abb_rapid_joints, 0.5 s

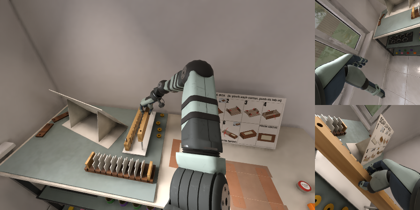R joints 151 51 -38 79 -28 -35 -62, 442 -563 174, 1 0 -100, 94 35 1, 17, tips 12 23 104, 19 52 105, 6 52 105, -9 36 47. L joints 162 -10 -64 124 -63 -23 -29, 390 341 351, -1 0 -100, -97 25 1, 81, tips 13 10 103, 18 -89 104, 3 -89 105, -11 -90 102. Torso joints 746. Base. Head -61 38. Camera 96 -78 693, 39 -69 -61, -87 -49 0
T_ROB_R: MoveAbsJ [151.5,51.3,-37.9,79.2,-28.1,-35.1,-62.4], vmax, fine, tool0;
T_ROB_R: g_MoveTo 16.5;
T_ROB_R: Set_thumb [12.3,23.1,104.2];
T_ROB_R: Set_index [19.3,52.3,105.2];
T_ROB_R: Set_middle [6.1,52.2,105.5];
T_ROB_R: Set_ring [-8.6,36.3,46.8];
T_ROB_L: MoveAbsJ [162.3,-10.5,-63.7,123.7,-63.4,-22.8,-29.5], vmax, fine, tool0;
T_ROB_L: g_MoveTo 80.6;
T_ROB_L: Set_thumb [12.6,10.3,103.3];
T_ROB_L: Set_index [17.7,-89.0,104.3];
T_ROB_L: Set_middle [3.4,-89.5,105.3];
T_ROB_L: Set_ring [-10.6,-90.1,102.1];
Set_torso [746.4];
Set_base [0.0,0.0,0.0];
Set_head [-60.6,37.7];

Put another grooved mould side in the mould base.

T_ROB_R: MoveAbsJ [150.7,52.6,-37.6,79.2,-28.7,-33.8,-63.4], vmax, fine, tool0;
T_ROB_R: g_MoveTo 1.5;
T_ROB_R: Set_thumb [13.3,44.1,96.5];
T_ROB_R: Set_index [18.0,42.7,102.0];
T_ROB_R: Set_middle [4.5,40.8,100.5];
T_ROB_R: Set_ring [-8.6,36.4,46.7];
T_ROB_L: MoveAbsJ [162.3,-10.4,-63.8,123.7,-63.4,-22.8,-29.6], vmax, fine, tool0;
Set_base [0.2,0.0,0.0];
